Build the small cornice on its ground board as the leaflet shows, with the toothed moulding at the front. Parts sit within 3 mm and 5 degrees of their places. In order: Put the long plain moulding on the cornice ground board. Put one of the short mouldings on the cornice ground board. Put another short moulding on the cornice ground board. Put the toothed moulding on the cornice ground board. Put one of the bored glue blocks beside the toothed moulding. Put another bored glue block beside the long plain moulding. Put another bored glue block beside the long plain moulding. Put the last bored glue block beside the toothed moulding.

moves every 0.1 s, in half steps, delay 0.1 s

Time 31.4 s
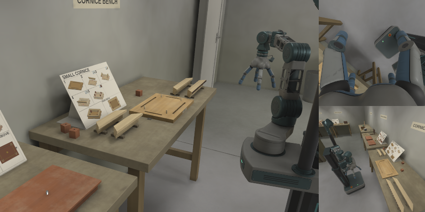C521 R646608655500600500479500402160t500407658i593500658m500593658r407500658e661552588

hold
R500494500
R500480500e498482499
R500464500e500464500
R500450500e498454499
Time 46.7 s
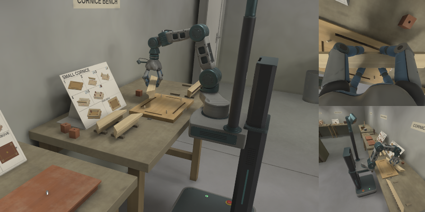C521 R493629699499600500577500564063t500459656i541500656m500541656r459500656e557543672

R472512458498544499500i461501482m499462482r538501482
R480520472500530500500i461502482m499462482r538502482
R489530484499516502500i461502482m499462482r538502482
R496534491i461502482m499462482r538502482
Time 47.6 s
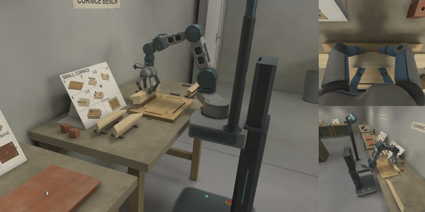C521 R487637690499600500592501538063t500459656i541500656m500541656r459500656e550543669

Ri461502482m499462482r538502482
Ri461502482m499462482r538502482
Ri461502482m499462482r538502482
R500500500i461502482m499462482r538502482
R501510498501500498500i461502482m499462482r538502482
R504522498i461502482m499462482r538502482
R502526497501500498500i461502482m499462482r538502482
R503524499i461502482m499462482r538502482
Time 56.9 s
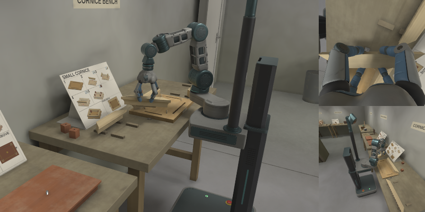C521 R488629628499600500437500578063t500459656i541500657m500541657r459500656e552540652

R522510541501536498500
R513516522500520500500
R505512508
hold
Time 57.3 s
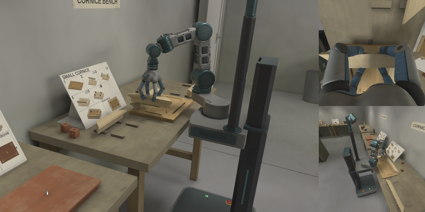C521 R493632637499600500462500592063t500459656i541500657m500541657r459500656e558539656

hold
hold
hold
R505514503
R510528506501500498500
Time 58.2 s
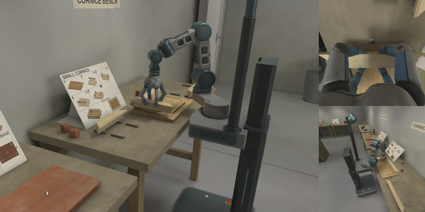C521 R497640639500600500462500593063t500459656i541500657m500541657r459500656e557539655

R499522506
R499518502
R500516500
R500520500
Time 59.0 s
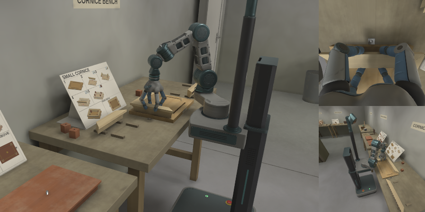C521 R497646640500600501462499593063t500459656i541500656m500541656r459500656e554540655

hold
Rt500518494i469500488m499469487r531500487
Rt500506498i489500497m500489497r511500497
Rt500499500i501500500m500501500r499500500
Rt500497500i503500500m500503500r497500500
Rt500496500i505500500m500505500r495500500
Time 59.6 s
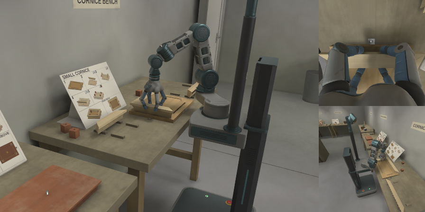C521 R497646640500600501462499592067t500457656i543500657m500543657r457500656e554541655

R500502500t500484501i516500501m500516501r484500501
Rt500482501i518500500m500518500r482500500
R500498500t500489501i512500500m500513500r488500500
Ri504500500m500504500r496500500
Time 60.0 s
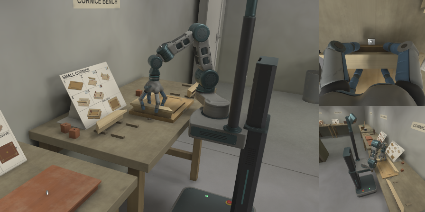C521 R497647640500600500462500593097t500441657i558500657m500557657r442500657e554541655

R500494500t500502500
R500476500
R495456497500496500500
R482440487500486500500
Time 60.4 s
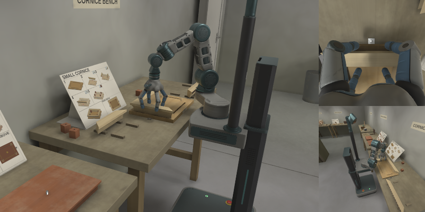C521 R496643640500600500462500592098t500442657i559500657m500559657r441500657e555541656

R464440474500472500500
R446460461500454500500
R433484451501440498500
R426496445501432498500
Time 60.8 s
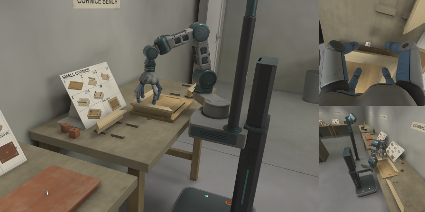C521 R488633633500600500440500580098t500442657i559500657m500559657r441500657e553540654

R422500443500432500500
R422500443499432502500
R424502444499432502500
R424500444499432502500
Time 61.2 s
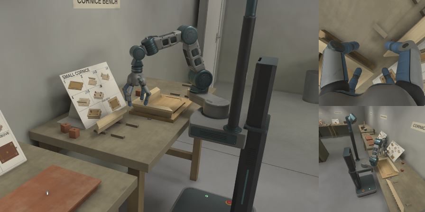C521 R472633621500600500409500540098t500442657i559500657m500559657r441500657e537544647

R424500444502432501500
R421500444501430503500
R424504444499432502500
R433510451499438502500
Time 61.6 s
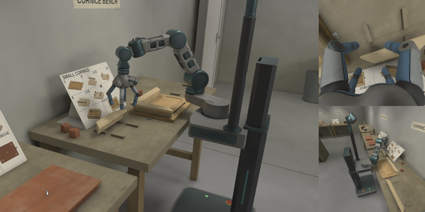C521 R455633609500600500400500491098t500442657i559500657m500559657r441500657e522550637

R446520461499450502500
R468530476501472503500
R487534490
hold
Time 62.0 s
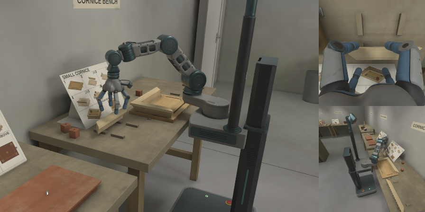C521 R446638602500600500408500462098t500442657i559500657m500559657r441500657e511556630

R500506500500500500500
hold
hold
hold
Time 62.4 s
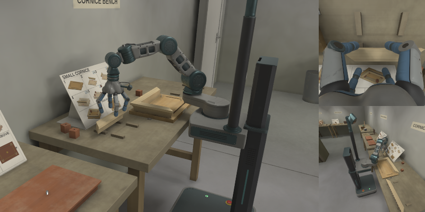C521 R446640602500600500408500462098t500442657i559500657m500559657r441500657e510557629

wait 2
R492506486
R487516471t500505500i495500500m500495500r505500500e484522484
R485526466500502500500
R487528474499502502500t500505500i495500500m500495500r505500500
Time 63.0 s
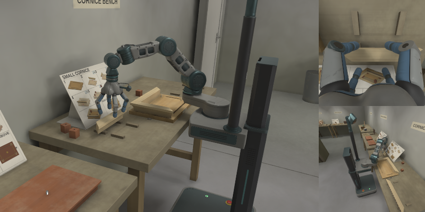C521 R444641599500600500408500462097t500443657i558500657m500558657r442500657e508559628

R492528486i496500500m500496500r504500500
R499524495t500510499i485500498m500485498r515500498
R500516500t500510500i490500500m500490500r510500500
R500508500t500512500i488500500m500488500r512500500
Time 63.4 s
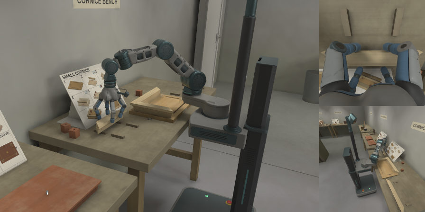C521 R442647595500600500407500462083t500449657i551500657m500551657r449500657e505562625

R500502500t500504499i493500499m500494499r506500499
Rt500513496i477500493m500477493r523500493
Rt500523491i463500484m500463484r538500484
Rt500525490i460500481m500460481r540500481
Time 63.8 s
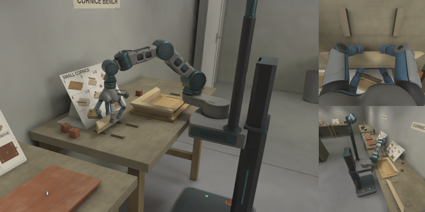C521 R442648595500600500407500462067t500457656i543500657m500543657r457500657e505562625

Rt500524491i461500482m500461482r538500482
Rr538500482
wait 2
R500476500
R502450501
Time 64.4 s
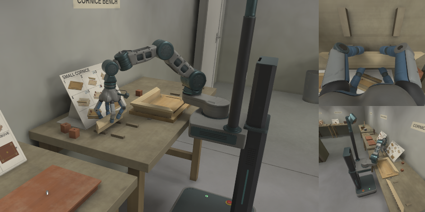C521 R442648596500600500407499462063t500459656i541500656m500541656r459500656e505562625

R506418506
R514402520500496500500
R537424552500482500500
R560462584500468500500
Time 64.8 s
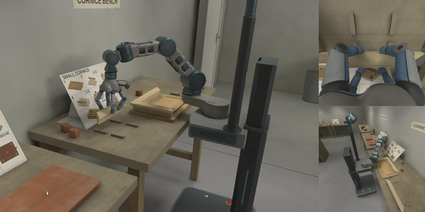C521 R444633597499600500408499461063t500459656i541500656m500541656r459500656e509557627

R572488603501462498500
R575496605501462498500
R574500602501462498500
R575500605500462500500
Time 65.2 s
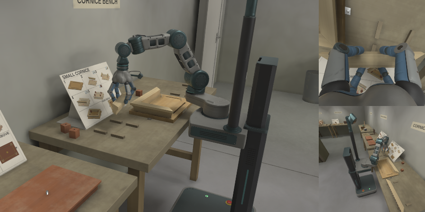C521 R457629617499600500420499439063t500459656i541500656m500541656r459500656e524548641

R575500605500462500500
R575500605501462498500
R574500602501462498500
R573500604501464498500
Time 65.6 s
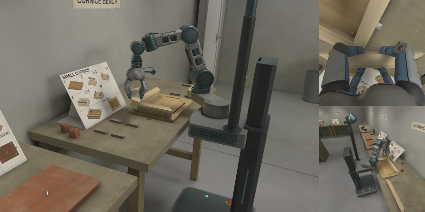C521 R473629639499600499441499419063t500459656i541500656m500541656r459500656e542543653

R573500604501464498500
R573500604501462498500
R574500602501462498500
R574500602500462500500
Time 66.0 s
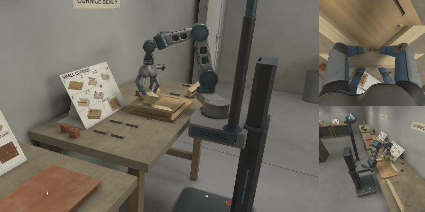C521 R489629661500600499465499406063t500459656i541500656m500541656r459500656e557540661

R573500604502462501500
R573498604503464499500
R573498604501464498500e549504520
R573500604501462498500
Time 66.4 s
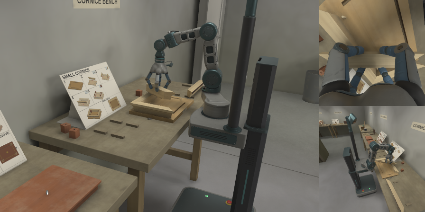C521 R505629683499600499492499400063t500459656i541500656m500541656r459500656e570539665

R576500603500462500500
R573500601502462501500
R571500600503464499500
R566502593503468499500
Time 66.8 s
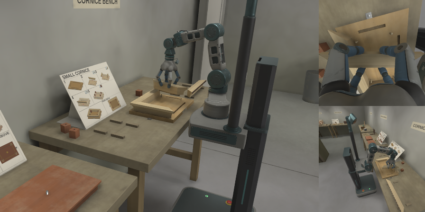C521 R520630705500600499520499402063t500459656i541500656m500541656r459500656e578540670

R546508567500476500500
R527516537500486500500
R510512515503494499500
R502504504503498499500
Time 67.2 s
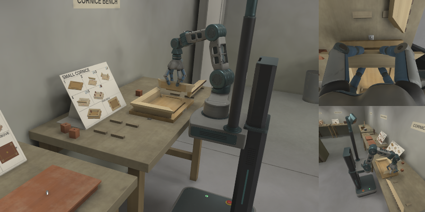C521 R531632719500600498537499407063t500459656i541500656m500541656r459500656e580542674

hold
hold
Rt500522493
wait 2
R498514499
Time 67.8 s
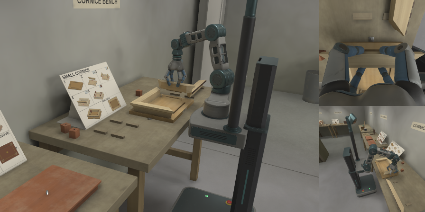C521 R531632720500600500538500408063t500459656i541500656m500541656r459500656e580542674

R497528498
R495534497
R495534497
R497530498
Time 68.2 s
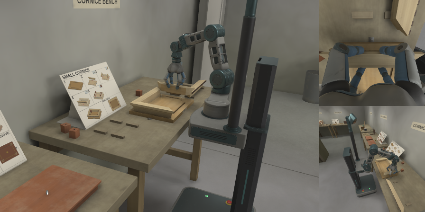C521 R531637720500600500538499407063t500459656i541500656m500541656r459500656e579542675

R499528497
R498522499
R498518499
R500516500
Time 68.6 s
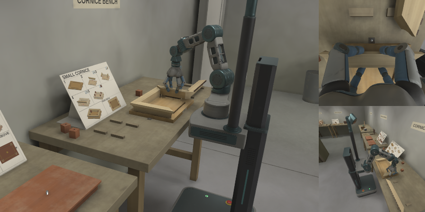C521 R530644719500600500538499407063t500459656i541500656m500541656r459500656e576543677

R500518500
R497512501
hold
hold
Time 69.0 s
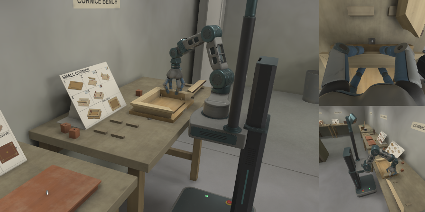C521 R530646719500600499538499408063t500458656i541500656m500541656r459500656e575544678

Rt500512497i479500493m500479493r520500493
Rt500499500i500500499m500499500r499500500
Rt500498500i502500500m500502500r498500500
Rt500496500i504500500m500504500r496500500
Rt500489501i511500501m500511501r489500501
Rt500484501i516500501m500517501r483500501
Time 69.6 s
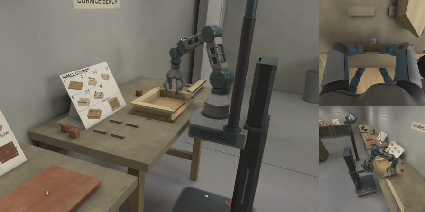C521 R530646719500600500538500407071t500455656i545500656m500545657r456500656e575544678

Ri515500501
Rt500494500i507500500m500508500r492500500
R502498501m500502500r498500500
Ri499500500
R503500499
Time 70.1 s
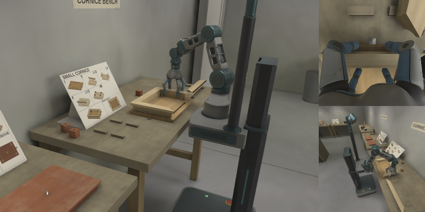C521 R530646719500600500538500408100t500441657i559500657m500559657r441500657e575544678

hold
R500500500
hold
R500490500t500501501
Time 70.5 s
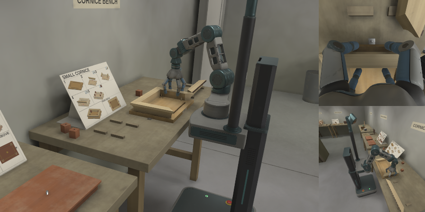C521 R530646719500600500538500407099t500441657i559500657m500559658r441500657e576544678

R500470500
R508450507500506500500t500498500i503500500m500502500r498500500
R518438520498516499500t500497500
R535444539498534499500
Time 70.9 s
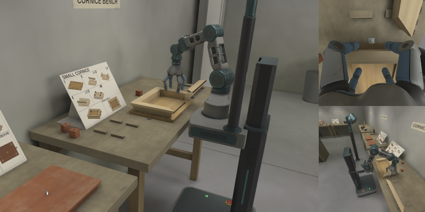C521 R531639720500600500535500406100t500441657i559500657m500559658r441500657e578543676

R549468555500552500500e525504513
R562488564500564500500m500501500
R568498570500568500500
R566500574501570498500
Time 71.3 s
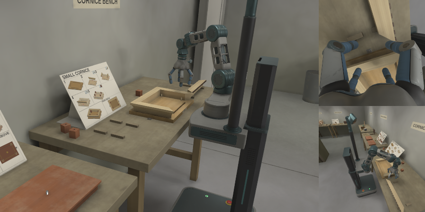C521 R542633732500600499497499400103t500439658i561500657m500561658r439500657e583543678

R566502574501568498500
R567500572500568500500
R568500573500568500500
R567500572501568498500
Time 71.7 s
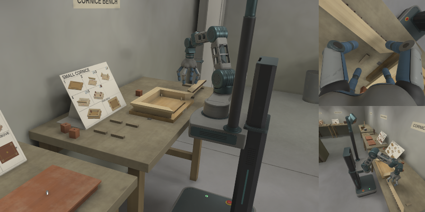C521 R556633748500600499448499415103t500439658i561500657m500561658r439500657e585545685

R565502571501568498500
R563506567503564499500
R557512561503560499500
R541522545501544498500
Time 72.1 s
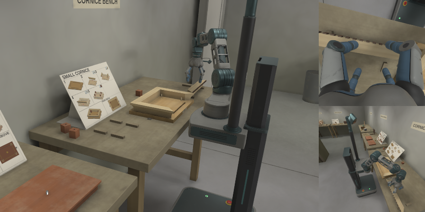C521 R570634763500600499414500449103t500439658i561500657m500561658r439500657e587549694

R521534524501522498500
R508530510
R502514501
hold
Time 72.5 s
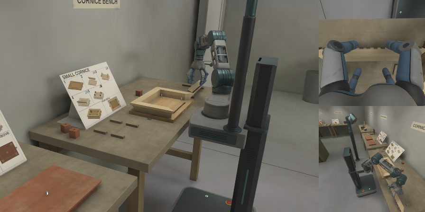C521 R574639767500600499407500463103t500439658i561500657m500561658r439500657e588553700

hold
R500500500
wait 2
R500512500501498503500
R498524499t500505500i495500500m500495500r505500500
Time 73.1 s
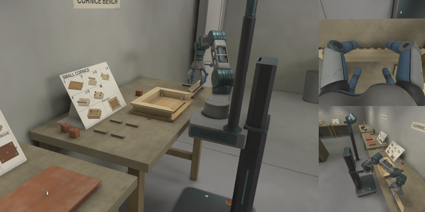C521 R574640767501600500407500462103t500439658i561500657m500561658r439500657e588553700

R501528498
R498528499t500505500i495500500m500495500r505500500
R498524499t500503500i495500500m500495500r505500500
R500520500t500510499i484500498m500485498r516500498
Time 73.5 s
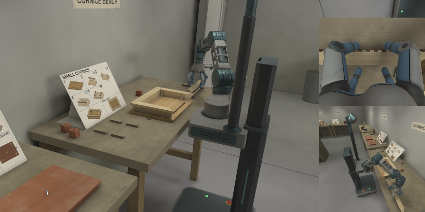C521 R574645767499600500408499462095t500443658i557500657m500557658r443500657e588554701

R500512500t500510500i490500500m500490500r510500500
R500506500t500512500i488500500m500488500r512500500
Rt500504499i494500499m500493499r506500499
Rt500513496i476500493m500477493r523500493
